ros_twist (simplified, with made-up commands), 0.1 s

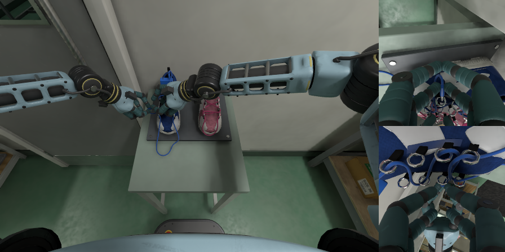R 517 108 956, 27 70 -66, -92 -1 -39, 12, tips 19 -14 131, 19 14 131, -19 14 131, -19 -14 131. L 534 174 904, 30 -42 -86, 95 6 30, 0, tips 19 6 130, 19 -6 130, -19 -8 131, -19 10 131. Base. Head 0 55. Camera 142 2 1370, 56 0 -83, 0 -100 0

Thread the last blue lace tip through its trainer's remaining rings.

right_twist: {linear: {x: 0.004, y: 0.001, z: -0.022}, angular: {x: 0.16, y: 0.11, z: -0.01}}
right_gripper: {position: 0.012}
right_thumb: {thumb_x: 0.000, thumb_y: 0.000, thumb_z: 0.000}
right_index: {index_x: 0.000, index_y: 0.000, index_z: 0.000}
right_middle: {middle_x: 0.000, middle_y: 0.000, middle_z: 0.000}
right_ring: {ring_x: 0.000, ring_y: 0.000, ring_z: 0.000}
left_twist: {linear: {x: 0.012, y: -0.009, z: -0.008}, angular: {x: -0.03, y: -0.15, z: -0.19}}
left_gripper: {position: 0.000}
left_thumb: {thumb_x: 0.000, thumb_y: 0.000, thumb_z: 0.000}
left_index: {index_x: 0.000, index_y: 0.000, index_z: 0.000}
left_middle: {middle_x: 0.000, middle_y: 0.000, middle_z: 0.000}
left_ring: {ring_x: 0.000, ring_y: 0.000, ring_z: 0.000}
cmd_vel: {linear: {x: 0.000, y: 0.000}, angular: {z: 0.00}}
head: {pan: 0.00, tilt: 0.00}
